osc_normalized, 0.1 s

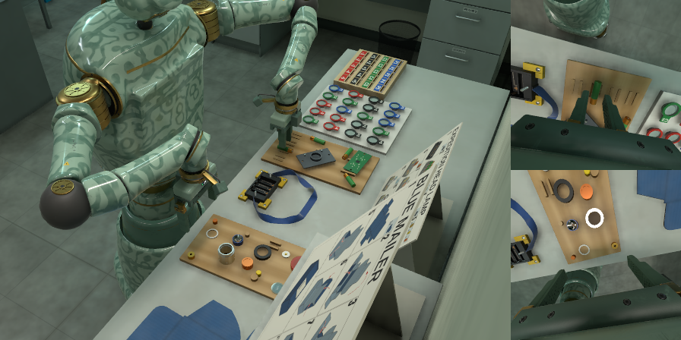R 349 -214 130, -1 0 -100, 1 -100 0, 110. L 370 210 50, 0 0 -100, 0 100 0, 26. Base. Camera 898 -881 1049, -37 63 -68, 87 49 -2

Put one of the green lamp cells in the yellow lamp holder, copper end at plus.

[0.000, 0.000, 0.000, 0.000, 0.000, 0.000, -1.00, 0.005, 0.000, -0.042, 0.000, 0.000, 0.000, 0.52, 0.000, 0.000, 0.000]
